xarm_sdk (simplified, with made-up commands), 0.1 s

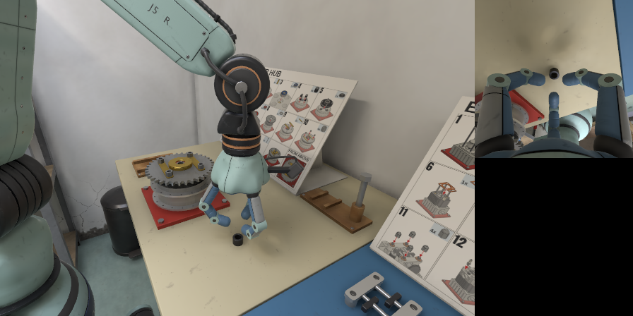R 308 -181 41, -1 0 -100, -89 -45 0, 31, tips 0 -23 133, 20 12 133, -20 12 133. Base. Camera 108 -483 345, 49 76 -42, 84 -54 1
arm.set_servo_cartesian([308.4, -181.2, 41.4, 179.7, 0.2, -63.1])
arm.set_gripper_position(183)
arm.move_thumb(0.0, -23.2, 132.7)
arm.move_index(20.3, 11.7, 132.8)
arm.move_middle(-20.2, 11.7, 132.8)
base.move(0.0, 0.0, 0.0)

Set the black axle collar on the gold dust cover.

arm.set_servo_cartesian([308.6, -182.2, 21.4, 179.9, 0.2, -63.1])
arm.set_gripper_position(185)
arm.move_thumb(0.0, -23.4, 132.7)
arm.move_index(20.0, 11.5, 132.6)
arm.move_middle(-20.0, 11.5, 132.6)
base.move(0.2, -0.1, 0.0)
